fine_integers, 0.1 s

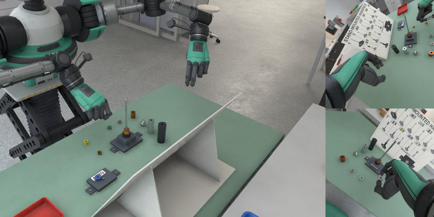R 410 -27 74, 0 12 -99, 98 19 2, 5, tips 18 33 106, 18 60 108, 6 45 63, -10 43 56, -22 42 51. L 565 263 175, 0 -1 -100, -58 81 -1, 27, tips 15 -26 124, 24 -68 126, 7 -67 125, -10 -40 66, -22 -39 60. Base. Camera 1066 -528 656, -51 66 -55, 76 64 6
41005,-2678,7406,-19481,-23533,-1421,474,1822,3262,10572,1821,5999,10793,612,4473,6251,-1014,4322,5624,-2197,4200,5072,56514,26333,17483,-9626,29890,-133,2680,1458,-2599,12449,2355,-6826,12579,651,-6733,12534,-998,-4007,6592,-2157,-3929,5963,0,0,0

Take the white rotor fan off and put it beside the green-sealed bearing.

40375,-2915,2868,-21228,-22291,-1435,0,1821,3632,10311,1945,5317,10434,610,4473,6220,-1060,4290,5570,-2136,4121,5097,56542,26333,17477,-9628,29894,-126,2690,1471,-2585,12451,2355,-6781,12581,654,-6738,12531,-999,-4011,6608,-2135,-3934,5961,-2,-8,0
